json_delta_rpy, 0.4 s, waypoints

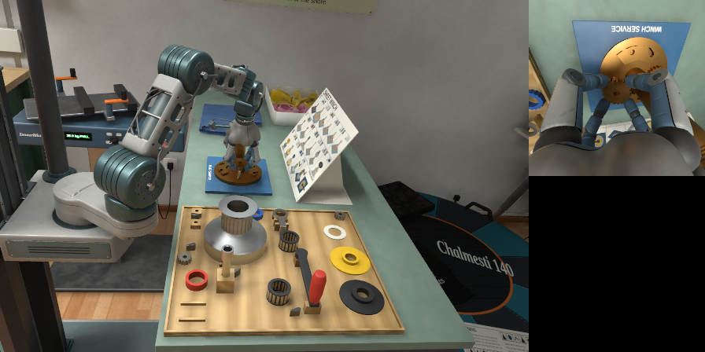R 458 298 933, 0 17 -98, 70 70 12, 45, tips 0 -32 157, 32 0 157, 0 31 157, -32 0 157. Base. Camera 374 -851 1550, 13 86 -50, 99 -9 10

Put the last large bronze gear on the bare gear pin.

{"arm": {"position": {"x": 0.0, "y": 0.4, "z": -20.6}, "grip": 0.19, "thumb": {"thumb_x": 0.0, "thumb_y": 12.0, "thumb_z": -4.3}, "index": {"index_x": -18.0, "index_y": -1.0, "index_z": -7.0}, "middle": {"middle_x": 0.0, "middle_y": -17.2, "middle_z": -6.6}, "ring": {"ring_x": 18.0, "ring_y": -1.0, "ring_z": -7.0}}, "base": {"forward": 0.2, "left": 0.0, "turn_left": 0.0}}
